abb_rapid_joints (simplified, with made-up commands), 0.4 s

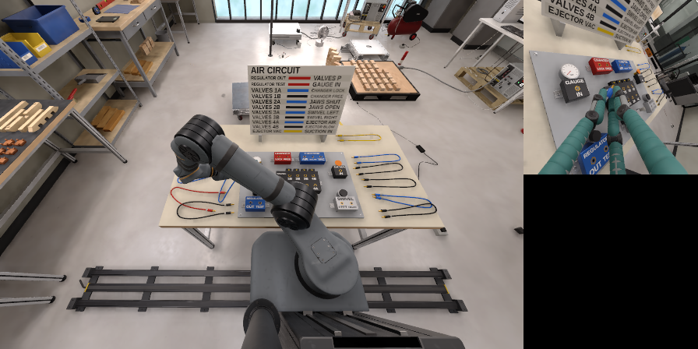R joints -31 -36 53 104 -74 88 -135, 484 206 169, 47 -73 -50, 27 -43 86, 15. Torso joints 828. Base. Head 0 57. Camera 10 170 816, 54 0 -84, 0 -100 0
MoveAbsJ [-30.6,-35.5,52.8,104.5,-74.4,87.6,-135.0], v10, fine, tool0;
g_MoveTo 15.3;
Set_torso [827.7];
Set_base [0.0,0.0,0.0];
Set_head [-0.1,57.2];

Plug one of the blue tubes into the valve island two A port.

g_MoveTo 0.0;
Set_base [0.0,-12.1,0.0];
